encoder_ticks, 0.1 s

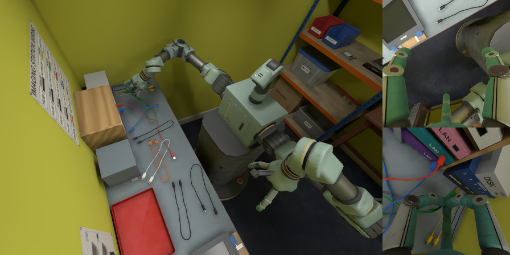R joints 121 78 -111 117 -144 93 -81, 507 -489 934, 57 -28 -78, -4 -95 31, 1, tips 0 -9 133, 6 4 130, -8 7 133. L joints 155 63 -103 114 -114 160 -101, 270 334 1126, 0 0 -100, 0 -100 0, 142, tips 0 82 147, 71 -41 147, -71 -41 147. Torso joints 220. Base. Camera 630 328 1714, -34 -45 -82, -86 49 9
3421,2938,783,3374,409,3109,1122,1,0,-9,133,6,4,130,-8,7,133,3808,2764,871,3347,755,3870,897,142,0,82,147,71,-41,147,-71,-41,147,220,0,0,2048

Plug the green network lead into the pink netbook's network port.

3421,2957,809,3364,496,3013,1012,0,0,-2,128,1,0,126,0,-1,125,3808,2764,871,3347,755,3870,897,142,0,82,147,71,-41,147,-71,-41,147,220,0,0,2048
